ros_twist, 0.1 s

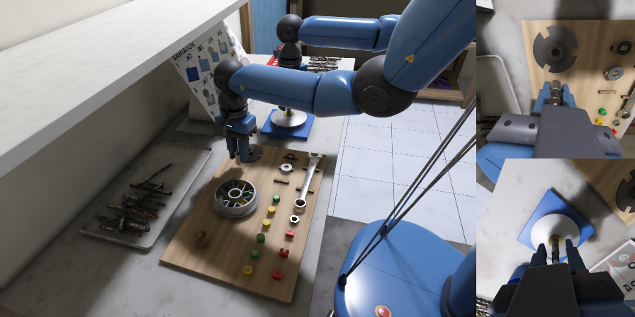R 518 -72 83, 0 0 -100, 49 87 0, 39. L 541 189 54, 0 0 -100, -100 -1 0, 23. Base. Camera 164 693 544, 47 -62 -62, -84 -54 -9

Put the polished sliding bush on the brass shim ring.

right_twist: {linear: {x: -0.047, y: -0.011, z: 0.196}, angular: {x: 0.00, y: 0.00, z: 0.00}}
right_gripper: {position: 0.039}
left_twist: {linear: {x: -0.014, y: -0.208, z: 0.088}, angular: {x: 0.00, y: 0.00, z: 0.00}}
left_gripper: {position: 0.017}
cmd_vel: {linear: {x: 0.000, y: 0.000}, angular: {z: 0.00}}
